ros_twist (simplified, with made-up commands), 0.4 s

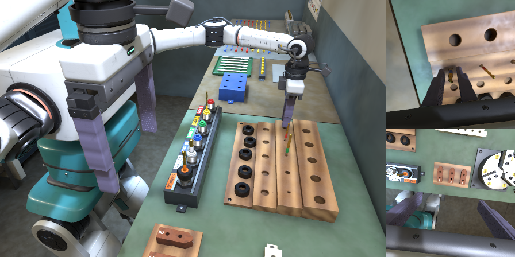R 307 -256 328, 0 0 -100, 0 -100 0, 128. L 582 302 64, 0 0 -100, 2 -100 0, 27. Base. Camera 479 -535 581, -22 79 -57, 97 25 -2

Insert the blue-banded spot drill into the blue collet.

right_twist: {linear: {x: 0.000, y: 0.000, z: 0.000}, angular: {x: 0.00, y: 0.00, z: 0.00}}
right_gripper: {position: 0.128}
left_twist: {linear: {x: 0.000, y: 0.000, z: 0.016}, angular: {x: 0.00, y: 0.00, z: 0.00}}
left_gripper: {position: 0.000}
cmd_vel: {linear: {x: 0.000, y: 0.000}, angular: {z: 0.000}}
